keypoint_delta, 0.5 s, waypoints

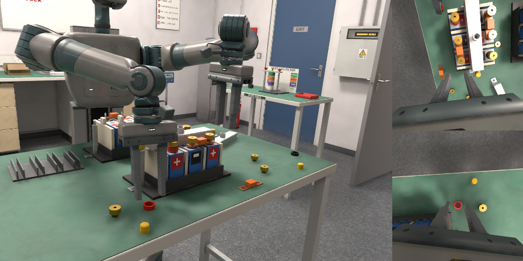R -91 337 669, 6 99 -13, -88 -1 -47, 47. L 96 207 871, -1 100 1, -64 -1 77, 40. Base. Camera 378, 1 26 97, 100 -5 0

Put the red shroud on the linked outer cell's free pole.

R500500500 L578617449503500497503498497 B500500500
